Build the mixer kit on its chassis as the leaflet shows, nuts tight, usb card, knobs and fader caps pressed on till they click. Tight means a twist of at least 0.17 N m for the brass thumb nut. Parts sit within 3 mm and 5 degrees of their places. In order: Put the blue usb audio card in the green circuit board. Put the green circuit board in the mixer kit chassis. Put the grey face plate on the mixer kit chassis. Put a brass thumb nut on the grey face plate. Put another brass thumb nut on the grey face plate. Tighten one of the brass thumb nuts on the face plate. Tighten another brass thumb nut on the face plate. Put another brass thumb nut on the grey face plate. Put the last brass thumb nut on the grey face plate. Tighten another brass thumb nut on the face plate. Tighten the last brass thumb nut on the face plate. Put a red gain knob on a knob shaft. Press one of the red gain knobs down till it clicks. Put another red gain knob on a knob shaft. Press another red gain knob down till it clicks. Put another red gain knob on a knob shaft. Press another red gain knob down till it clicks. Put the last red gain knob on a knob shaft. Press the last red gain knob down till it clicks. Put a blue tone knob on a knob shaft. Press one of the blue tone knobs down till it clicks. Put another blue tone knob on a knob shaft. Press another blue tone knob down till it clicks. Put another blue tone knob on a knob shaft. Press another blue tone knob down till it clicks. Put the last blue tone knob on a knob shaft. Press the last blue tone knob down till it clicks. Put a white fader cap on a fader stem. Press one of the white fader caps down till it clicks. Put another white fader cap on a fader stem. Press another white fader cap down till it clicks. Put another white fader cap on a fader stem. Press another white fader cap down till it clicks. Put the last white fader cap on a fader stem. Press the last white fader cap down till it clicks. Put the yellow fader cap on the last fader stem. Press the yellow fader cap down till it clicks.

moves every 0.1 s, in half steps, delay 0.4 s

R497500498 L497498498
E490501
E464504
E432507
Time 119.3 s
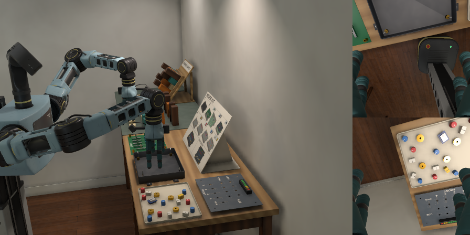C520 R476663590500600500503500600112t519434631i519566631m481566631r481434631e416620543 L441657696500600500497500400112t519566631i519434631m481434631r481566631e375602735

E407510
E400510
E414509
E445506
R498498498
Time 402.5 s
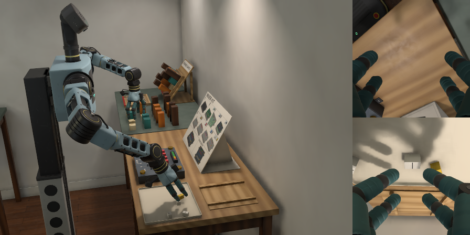C520 R495715613546588512474500597028t519478631i519522631m481522631r481478631e420623568 L435689785500600500542500591080t519548631i519452631m481453631r481547631e369613817

R504522503
R502522502
R500516500
R498510500
Rt500505500i500495500m500495500r500505500
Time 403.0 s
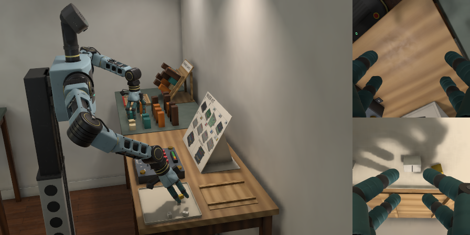C520 R496718613546588512475500597028t519478631i519522631m481522631r481478631e420626569 L435689785500600500542500591080t519548631i519452631m481453631r481547631e369613817

R498502500
Ri500495500m500495500r500505500
R498500500t500505500i500495500m500495500r500505500
Rt500502499i500497499m500497499r500503499
Rt500505498i500491497m500492497r500508497
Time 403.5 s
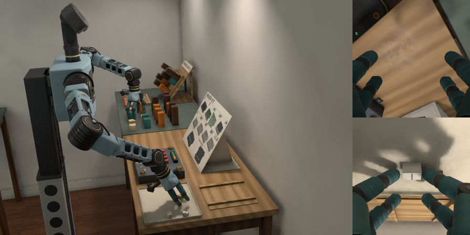C520 R497721614546588512475500597023t519480631i519520631m481520631r481480631e420629570 L435689785500600500542500591080t519548631i519452631m481453631r481547631e369613817

Rt500509496i500485493m500487494r500513494
Rt500510496i500483493m500487494r500513494
Rt500511496r500510496
Rm500495498r500506498
hold
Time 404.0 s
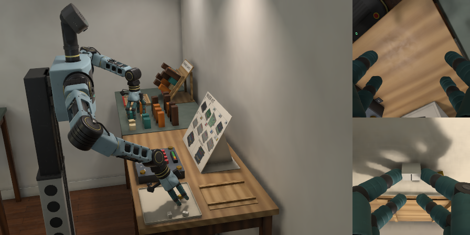C520 R496721614546588512475500597018t519483631i519517631m481513630r481487630e420630570 L435689785500600500542500591080t519548631i519452631m481453631r481547631e369613817

hold
R498492502
R495478503500498500500
R490456518500492500500
R480432541500480500500
R468426569500466500500
R454438597500454500500
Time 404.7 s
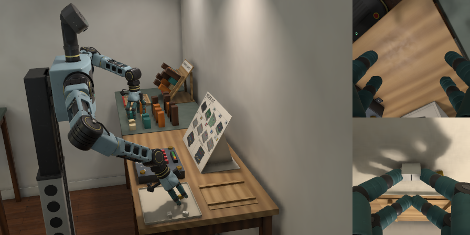C520 R496720614546588512475500597017t519484630i519517631m481507627r481494627e420629570 L435689785500600500542500591080t519548631i519452631m481453631r481547631e369613817

R446460616502444500500
R440480627502440500500
R439492631502436500500e513556517
R439498631500436500500e519570526
R439498629500436500500e524574533
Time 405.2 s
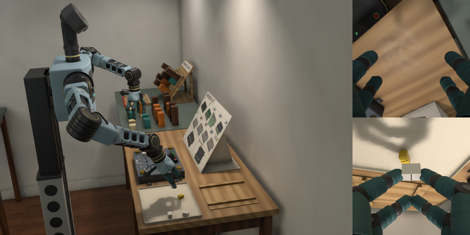C520 R490707628543588522454501589017t519484630i519517631m481507627r481494627e420621568 L435689785500600500542500591080t519548631i519452631m481453631r481547631e369613817

R438498628502438500500
R436498628502438500500
R436498628502438500500
R438498626500438500500
R438498626500438500500
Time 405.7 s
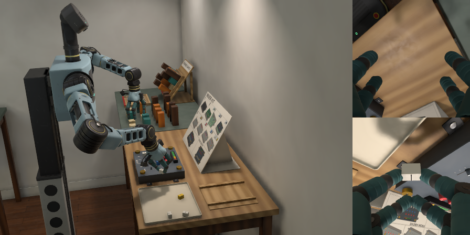C520 R476706657527588539417501556017t519484630i519517631m481507627r481494627e423634572 L435689785500600500542500591080t519548631i519452631m481453631r481547631e369613817

R439498620500440500500
R443498611502444500500
R451498590502454500500
R465498564500466500500
R478498536500480500500
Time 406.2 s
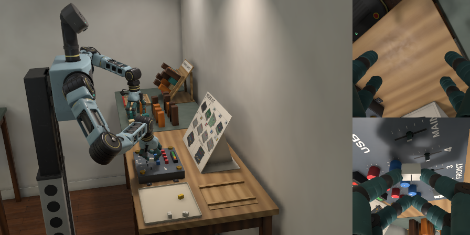C520 R462706687505588547400500510017t519484630i519517631m481507627r481494627e431652587 L435689785500600500542500591080t519548631i519452631m481453631r481547631e369613817

R489500514
hold
hold
hold
hold
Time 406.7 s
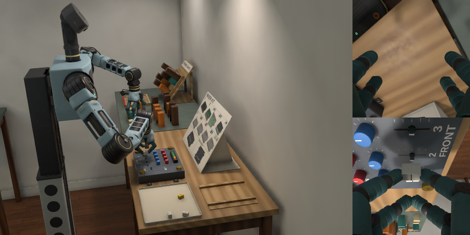C520 R453705704491588546402500481017t519484630i519517631m481507627r481494627e438660604 L435689785500600500542500591080t519548631i519452631m481453631r481547631e369613817

R500502498
R498506498500498500500
R498510500
R498512500
R498512500498500502500
R498510498
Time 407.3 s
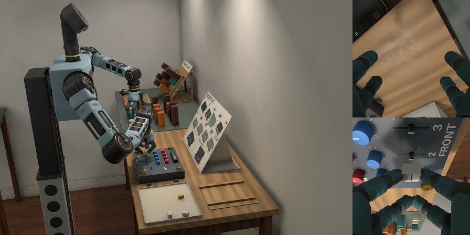C520 R453706704491588547402500480017t519484630i519517631m481507627r481494627e438660604 L435689785500600500542500591080t519548631i519452631m481453631r481547631e369613817

R498508498
R498510498
R498512498
R498512498
R498510498
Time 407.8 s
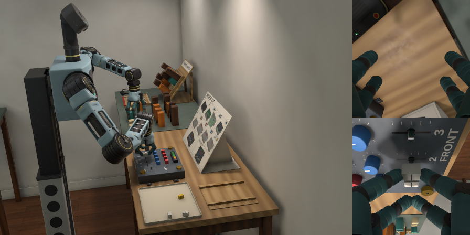C520 R453709704490588546402499480017t519484630i519517631m481507627r481494627e438661605 L435689785500600500542500591080t519548631i519452631m481453631r481547631e369613817

hold
hold
hold
Rt500507498i500489496m500496499r500503499
Rt500502500i500497500m500499500r500501500
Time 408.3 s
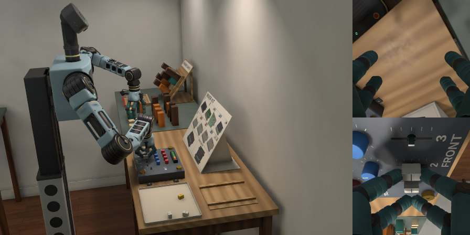C520 R453711704490588546402499479016t519484630i519517631m481507627r481494627e438661605 L435689785500600500542500591080t519548631i519452631m481453631r481547631e369613817

R498500498t500498500i500502500m500502500r500499500
Rt500497500i500503500m500504500r500497500
Rt500496500i500503500m500504500r500496500
Ri500503500
Rt500499500i500501500m500506502r500492502
Ri500501500m500508502r500491502
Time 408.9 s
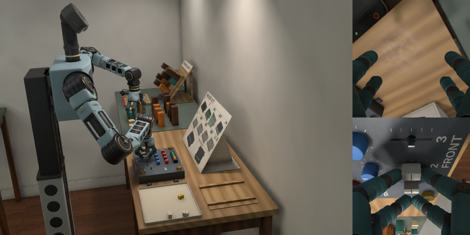C520 R453711704490588546402499480020t519482631i519518631m481508628r481493628e438661605 L435689785500600500542500591080t519548631i519452631m481453631r481547631e369613817

Rt500499500m500508502r500491502
R498498498m500506502r500493502e506494499
R498494498m500504501
R498486498m500503501
R498478498
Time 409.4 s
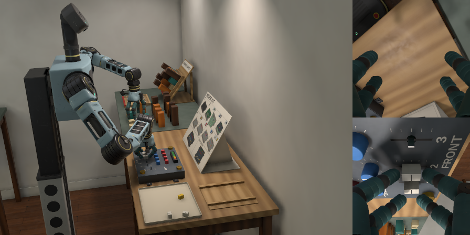C520 R453711704490588546402499480026t519479631i519521631m481516629r481484629e438661605 L435689785500600500542500591080t519548631i519452631m481453631r481547631e369613817

R498476498r500499500
R498480498t500504500i500495500m500496500r500505500
R498486498r500505500
Rt500504500i500495500
R500496498t500504500i500495500m500496500r500505500
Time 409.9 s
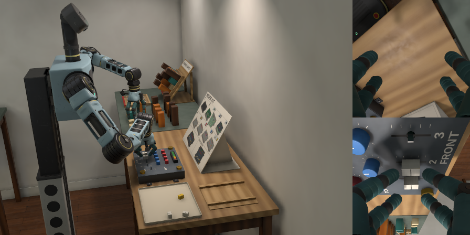C520 R453709704490588546402499480027t519478631i519521631m481521631r481479631e439660605 L435689785500600500542500591080t519548631i519452631m481453631r481547631e369613817

Rt500504500i500495500m500496500r500505500
Rt500504500i500495500m500496500
Rt500504500i500495500m500496500r500505500
R498500498t500504500i500495500m500496500r500505500
R498502498t500504500i500495500m500496500
